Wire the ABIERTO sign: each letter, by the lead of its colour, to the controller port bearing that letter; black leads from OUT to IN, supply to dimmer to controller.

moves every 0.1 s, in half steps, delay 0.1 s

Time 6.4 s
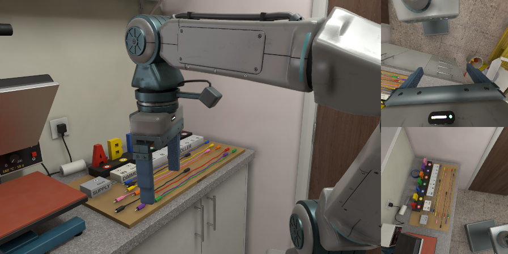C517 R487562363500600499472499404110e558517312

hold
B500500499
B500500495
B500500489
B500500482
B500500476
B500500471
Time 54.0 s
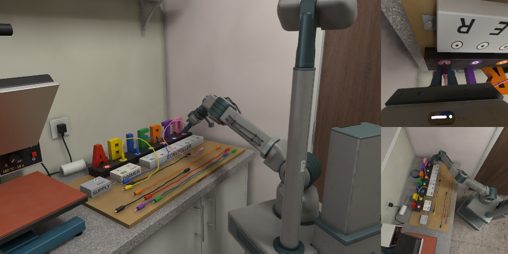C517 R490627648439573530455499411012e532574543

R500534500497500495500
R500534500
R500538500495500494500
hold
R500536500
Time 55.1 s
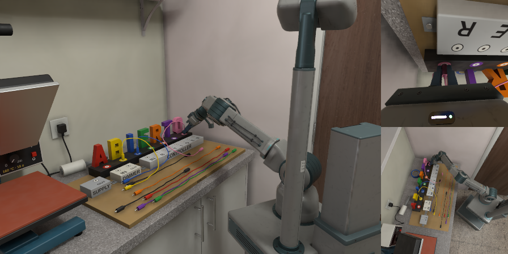C517 R490628648440574530454499411012e531574543

R500498500
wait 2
R500498500501500502500
R500498500501500502510
R500498500500500500508
R500498500500500500500
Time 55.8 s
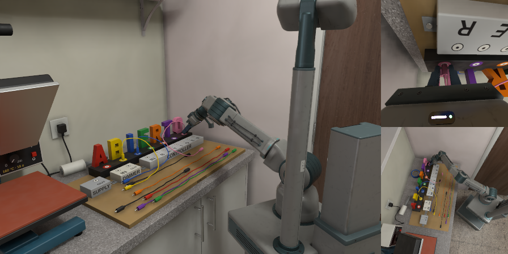C517 R490628648439574530455499411022e531574543

hold
R509492495
R522474486
R536454468498504496500
R546440450496510493500
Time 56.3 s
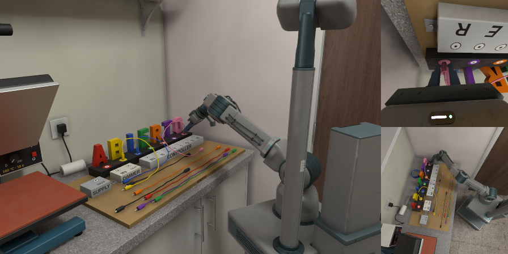C517 R493624646440574530454499411020e532571542

R548436431492516488500
R544440415488522481500
R532450405485526479500
R518460399482530478500
R506470398479534477500
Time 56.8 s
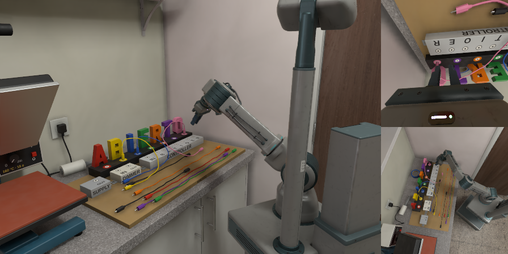C517 R503609625456584532439498421020e527555521

R495478397478534475500
R488484396477534476500
R481488397473534478500
R475490398472534481500
R471492400473536482500
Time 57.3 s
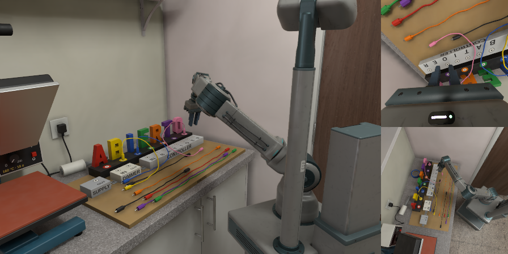C517 R501604600481595523419498441020e519553499

R467494400471536483503
R463498402470534486500
R460500404469534489500
R459502402468534490500
R457504403467534492500
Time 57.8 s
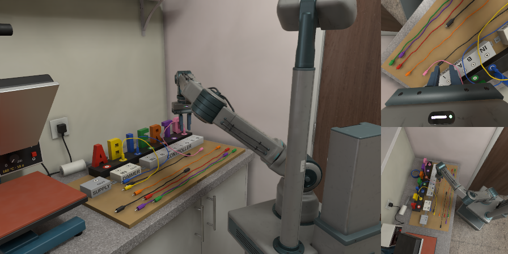C517 R491603571499600497404498474023e515556488

R454508405468534494500e506490486
R452510406467534497500e524468490
R452510406469534500500e527464491
R454512409470534502500e526466489
R451518408468532503500e517478485
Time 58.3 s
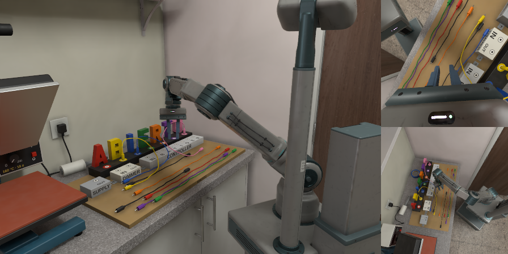C517 R479605545497595468400499505023e518552485

R450522411469532505503e507490478
R448524412470534507500
R449530414471534510500
R450536415472532512500
R449544418472530512500
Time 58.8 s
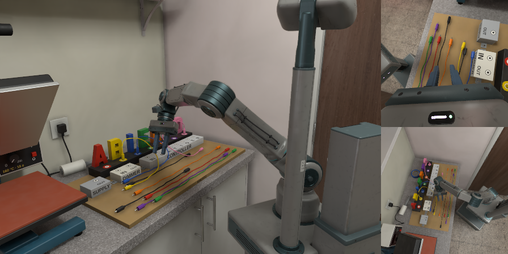C517 R465612521479582446407499536026e521548478

R450550424475530513500
R458554436480526513500
R467554449483520511500
R475548464488516508500
R482538478492510506500
